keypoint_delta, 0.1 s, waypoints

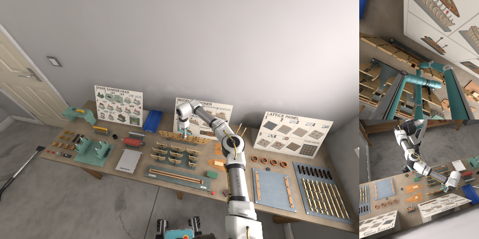R 22 952 599, 0 100 0, 98 0 -21, 33, tips 0 53 154, 7 3 198, -7 3 198. Camera 1029, 0 78 62, 100 0 0

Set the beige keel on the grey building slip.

R500500500504500499495500500t500500500i486500496m514500496
